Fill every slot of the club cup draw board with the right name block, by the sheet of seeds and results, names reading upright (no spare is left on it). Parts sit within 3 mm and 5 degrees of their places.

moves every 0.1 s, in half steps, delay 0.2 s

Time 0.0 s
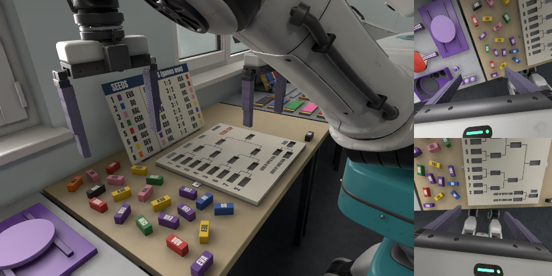C526 R536567415500600500573500569128e595510462 L460552356500600500573500569128e501491293

hold
L499500498
L497500493500498500500
L494500485500496500500
L488500477503494501500
L484500467503492501500
L483502457503490501500e509514468
L482506451504488500500e511518463
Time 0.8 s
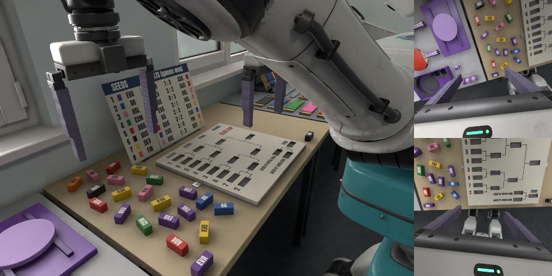C526 R536567415500600500573500569128e595510462 L459552353500600501571500571128e501492291

L482510447506486500500e509526459
L483516442506486498500e509532459
L485522443506486498500
L487530447505488496500
L489538453504490494500
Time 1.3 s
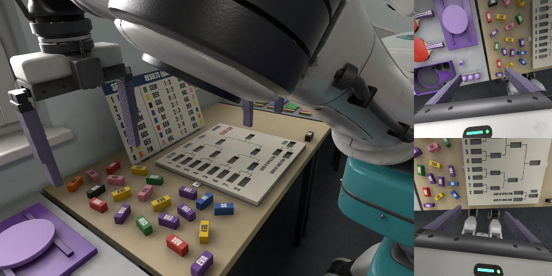C526 R536567415500600500572500569128e595510462 L454555339500600506562495578128e504499280

L492546460506492493500
L497550471506494493500e496564474
L500554485505496491500e488568486
L502556499503500492500e483566496
L505556511503504492500e480566504
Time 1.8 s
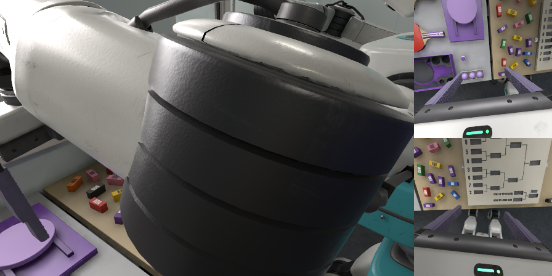C526 R536567415500600500572500569128e595510462 L452565328504599513554487583128e504515271

L506552526503506492500e475564512
L504548537501510493500e473558524
L504542546500514496500e470554532
Re500502500 L504534552497516499500e470544538
L503522559496516502500e467532542
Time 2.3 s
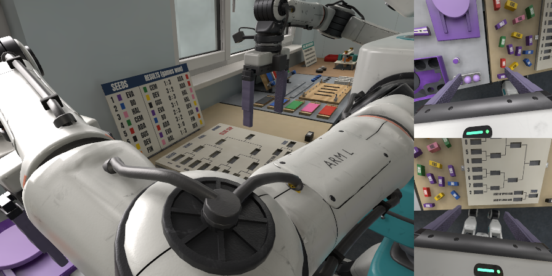C526 R536567415500600500573500569128e595510462 L453580332513598516556480580128e498532273

L501512566497518503500e465524551
L500506563496518506500e471516546
L499500556495518509500e472506548
L499492555495516509500e477500544
L498488548493514509500e479496543
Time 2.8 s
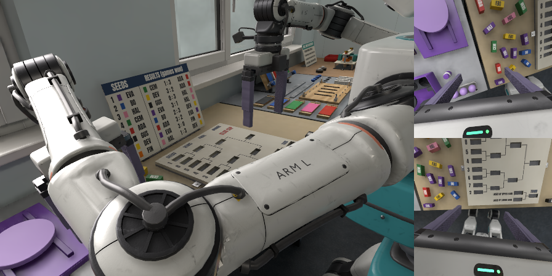C526 R536567415500600500572500569128e595510462 L453586348514598511569483571128e489541285

L498486542494514511500e482494540
L496486538496512510500e485492537
L496486532495510509500e487486531
L497486525495508509500
L497488519497506508500
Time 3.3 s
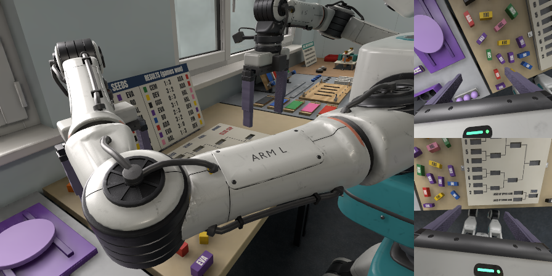C526 R536567415500600500572500569128e595510462 L452583361505600503579494561128e484540297

L498492512
L500496504
L499498503500500500500
hold
L500500500
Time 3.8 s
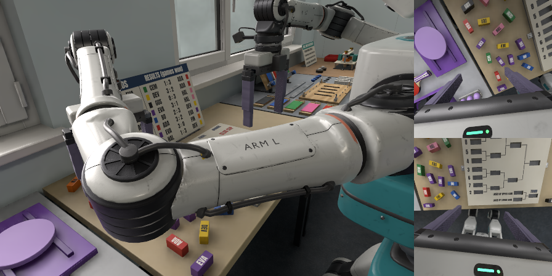C526 R536567415500600500572500569128e595510462 L452580365500600500582500558128e482538301

hold
R503502507 L500504506500498500460
R508506531500502500500 L501514530500490500460
R517512558 L504526557500480500460
R529518586500504500500 L504538583500472500500e487510564
R538522599500504500500 L504546598501466502500e487510583
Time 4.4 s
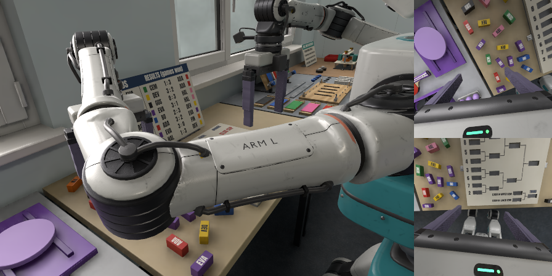C526 R537567418500600500573500569128e597511463 L452581368500600500580500560128e481538304

R548520601500504500500 L507548605501462502460e493516587
R553520597499504498500 L507548605501462502460e499518591
R557518591502504499500 L504548604501462502472e505516595
R562516587502506499500 L504548604501462502500e513514594
R567516583 L504548604501464502500
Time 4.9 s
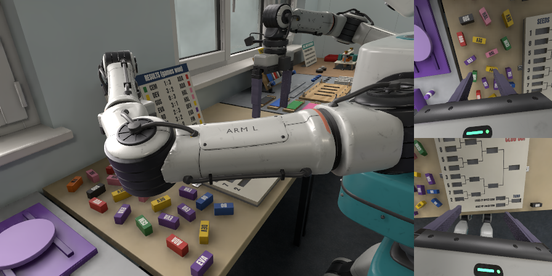C526 R548573444500600499575501566128e615517477 L453593394500600500557500582051e479542326

R569514580500504500500 L504544598501466502500
R573514574500506500500 L502536579503472501500
R578512568e587512505 L501526554503480501500
R582512562501504497500e584510500 L495520526
R584510556501506497500e586512495 L495516509
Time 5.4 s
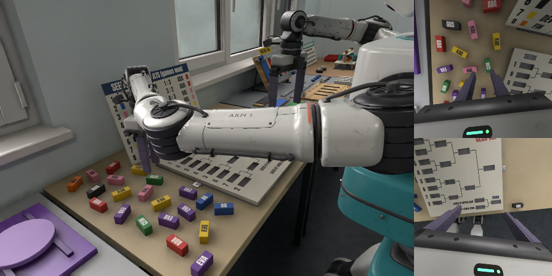C526 R567577466499600500578501562128e639522483 L454606421500600499527501596043e485545353

R586508551 L496510502
R588508546500504500500
R590508541500506500500
R590506534
R589504528501504497500
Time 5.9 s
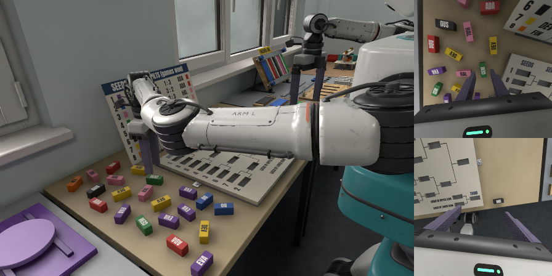C526 R590580482499600500581501559128e664527481 L454609424500600500523500597043e487546357

R592504523501506497500
R591504517
R587502512500504500500
R570500506500504500500
R546500503
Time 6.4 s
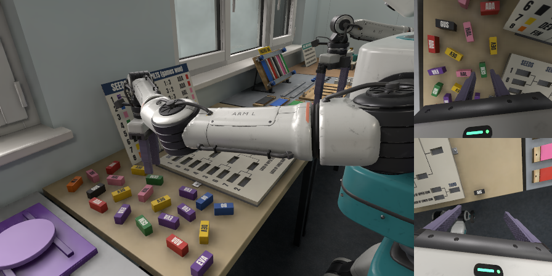C526 R615581489500600500583500556128e686532472 L454609424500600500523500597043e487546357

R522500500
hold
hold
hold
hold
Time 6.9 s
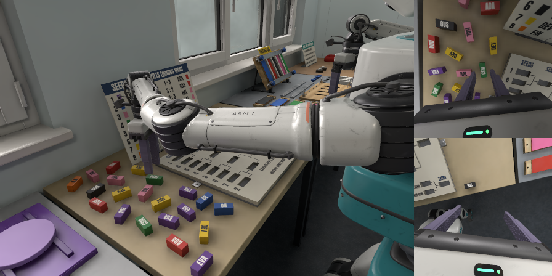C526 R626581490499600500584500554128e695534465 L454609424500600500523500597043e487546357

L500524500
L498546501
L498548501
L500538500500500500482
L502528499
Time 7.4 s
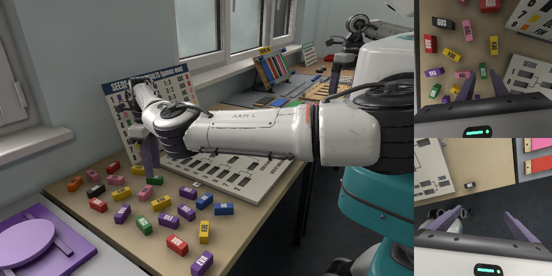C526 R626581490500600500584500554128e695534466 L453614424500600500523500597043e487549357

L500516500
L501506502
L501502502
hold
hold
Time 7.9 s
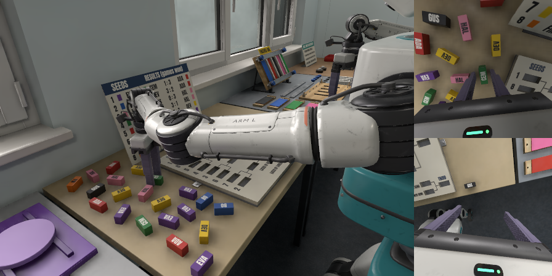C526 R626581490500600500584500554128e695534466 L453621424500600500523500597043e488552358

hold
L500500500500500500471
hold
hold
hold
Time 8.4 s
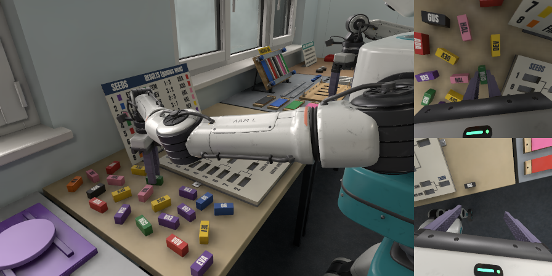C526 R626581490500600500584500554128e695534466 L453621424500600500523500597020e488552358

hold
L500468500
L502436499500502500500
L515426505500520500500
L530440509500540500500e492470497
L543464515500562500500
L553484519499578498500
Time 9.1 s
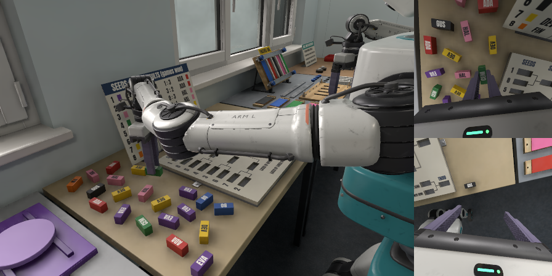C526 R626581490500600500584500554128e695534466 L455610425500600500530500596020e487547357

L559496521497584499500
L560498521498584501500
L560498521500584500500
L559500521501584497500e504496509
L559502521499584498500
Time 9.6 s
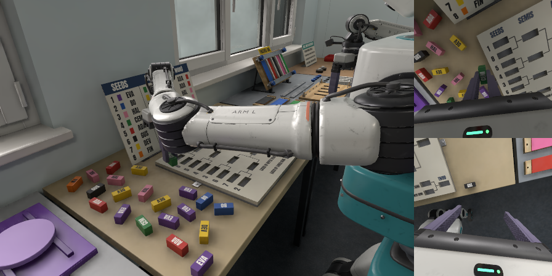C526 R626581490500600500584500554128e695534466 L469605430499600500585501553020e487546357

L559502521500584500500
L559506521500584500500
L556508520499582498500
L546506518499568498500
L533504512500548500500
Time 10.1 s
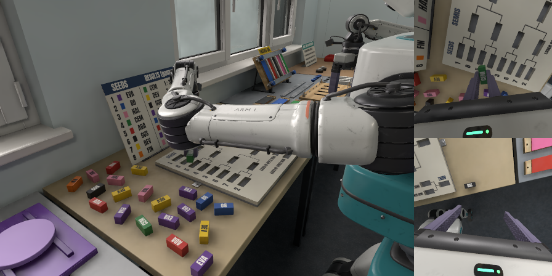C526 R626581490500600500584500554128e695534466 L485605436499600500597501476020e489546361

L518510508500524500500
L508516503500508500500
L503512501
hold
hold
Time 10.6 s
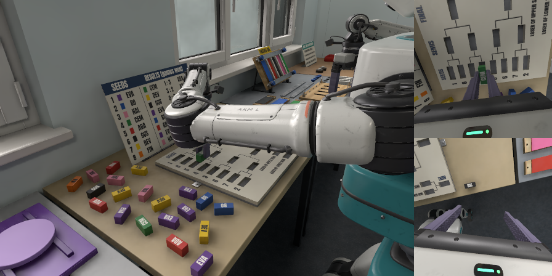C526 R626581490500600500584500554128e695534466 L493608439500600499581500441020e491547364

L501516502
L501532502
L501532502e502508499
L498524501
L498518501
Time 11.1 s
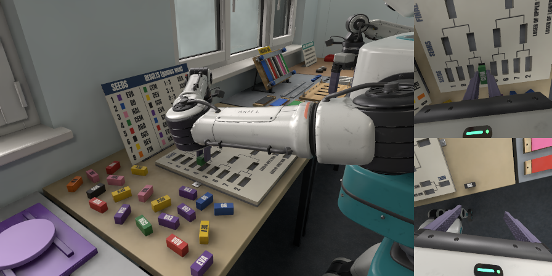C526 R626581490500600500584500554128e695534466 L493612439500600499581500441020e491549364

L500518500
L500516500
L500514500
hold
hold
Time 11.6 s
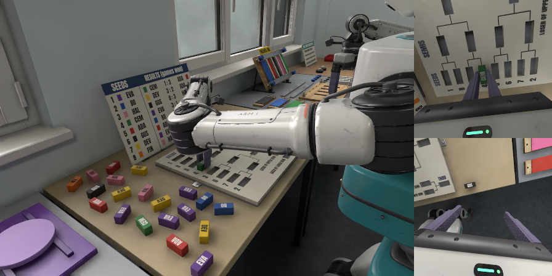C526 R626581490500600500584500554128e695533466 L493618439500600499581500441020e492551364

hold
L500500500500500500510
L500500500500500500508
hold
hold
L500486500
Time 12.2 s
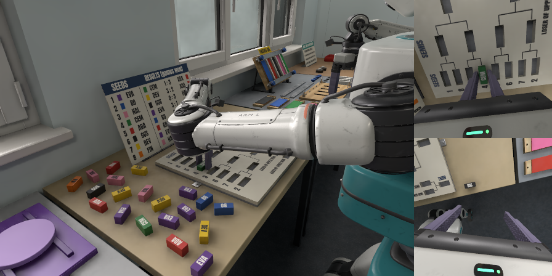C526 R626581490500600500584500554128e695533466 L493619439500600500581500441030e492551364

L500462500
L487444490500498500515
L465440473500494500500
L441450455500488500500
L419472440500484500500
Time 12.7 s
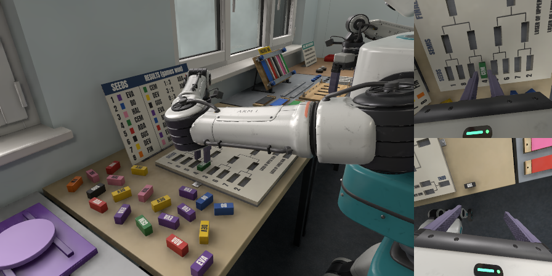C526 R626581490500600500584500554128e695533466 L491610438500600500581500442028e491548364

L405488431500482500500e470490437
L401498428500482500500e473490435
L401502428500482500500e479494439
L403506427500480500500e484498446
L413510436500482500500
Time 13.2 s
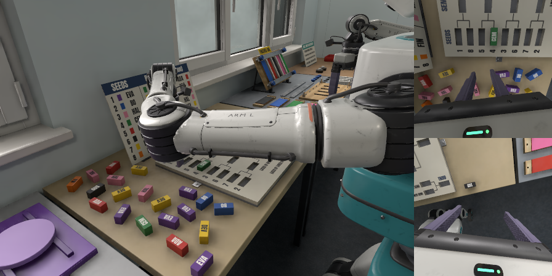C526 R626581490500600500584500554128e695534466 L468604420500600500589500455043e483544348

L432510450500488500500
L460512471498492501500
L486514493
L499514503
hold
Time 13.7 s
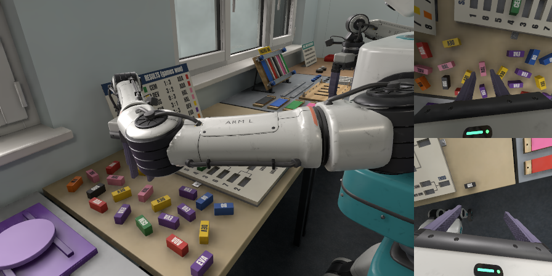C526 R626581490500600500584500554128e695534466 L450607407500600500594500467043e480545339

hold
hold
L500524500500502500500
L500546500
L500550500
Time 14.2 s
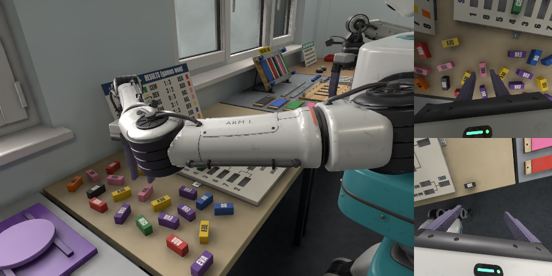C526 R626581490500600500584500554128e695534466 L450609407500600500594500467043e481545339

L500538500500500500482
L500526500
L500516500
L500508500
hold
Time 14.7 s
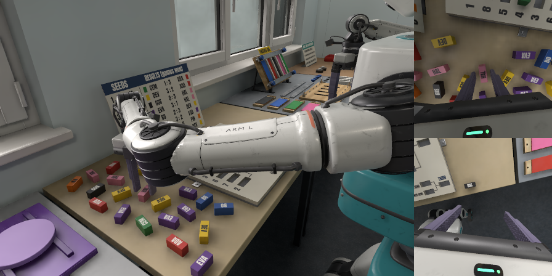C526 R626581490500600500584500554128e695534466 L450619407500600499594500466043e482550339

hold
L500500500501500502475
hold
hold
hold
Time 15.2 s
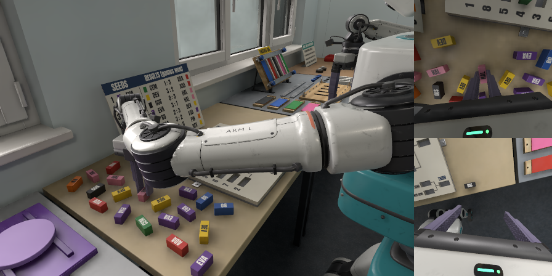C526 R626581490500600500584500554128e695534466 L450620407499600500594501466020e482550339

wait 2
L500466500
L503434503
L522428511502504499500e494468500
L545440520499508498500e498472505
L568462533499512498500e501482517
